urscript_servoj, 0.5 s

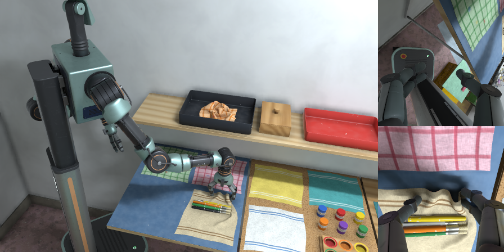R joints 20 23 62 21 -84 32, 504 -429 797, 0 0 -100, 73 -68 0, 76, tips 0 -47 145, 12 46 146, -12 47 146. L joints -48 -7 126 31 -74 80, 187 93 834, 14 -54 -83, 1 -84 55, 59, tips 0 39 146, 12 -38 146, -12 -38 146. Torso joints 810. Base. Camera -216 -1330 1975, 42 71 -56, 87 -49 2
servoj([0.3524, 0.3967, 1.0790, 0.3751, -1.4665, 0.5657]) # right
rq_move(101) # right
set_thumb([0.000, -0.047, 0.145]) # right
set_index([0.012, 0.046, 0.146]) # right
set_middle([-0.012, 0.047, 0.146]) # right
servoj([-0.8443, -0.1137, 2.1988, 0.5330, -1.2839, 1.3988]) # left
rq_move(135) # left
set_thumb([0.000, 0.039, 0.146]) # left
set_index([0.012, -0.038, 0.146]) # left
set_middle([-0.012, -0.038, 0.146]) # left
set_torso([0.810])
set_base([0.000, 0.000, 0.0000])

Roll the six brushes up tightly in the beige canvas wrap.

servoj([0.3823, 0.3989, 1.0310, 0.3750, -1.4547, 0.5472]) # right
rq_move(126) # right
set_thumb([0.000, -0.038, 0.145]) # right
set_index([0.012, 0.039, 0.146]) # right
set_middle([-0.012, 0.039, 0.146]) # right
set_base([0.000, 0.000, -0.0006])
